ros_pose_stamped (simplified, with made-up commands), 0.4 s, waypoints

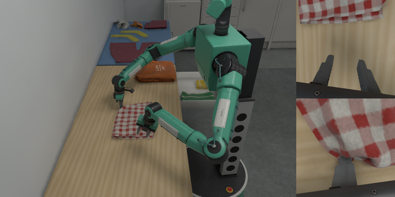R 644 -194 797, -1 2 -100, 13 99 1, 0. L 519 229 904, 28 -23 -93, -89 30 -35, 43. Base. Camera 566 1330 1896, -6 -82 -57, -100 10 -3
right_pose: {position: {x: 0.6436, y: -0.1942, z: 0.7966}, orientation: {x: -0.063, y: -0.998, z: -0.008, w: 0.004}}
right_gripper: {position: 0.0000}
left_pose: {position: {x: 0.5189, y: 0.2291, z: 0.9045}, orientation: {x: -0.565, y: 0.804, z: -0.181, w: 0.049}}
left_gripper: {position: 0.0434}
base: {forward: 0.0000, left: 0.0000, turn_left: 0.000}

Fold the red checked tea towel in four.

right_pose: {position: {x: 0.6458, y: -0.1948, z: 0.8105}, orientation: {x: -0.063, y: -0.998, z: -0.003, w: 0.003}}
right_gripper: {position: 0.0170}
left_pose: {position: {x: 0.5192, y: 0.2291, z: 0.9043}, orientation: {x: -0.565, y: 0.803, z: -0.181, w: 0.050}}
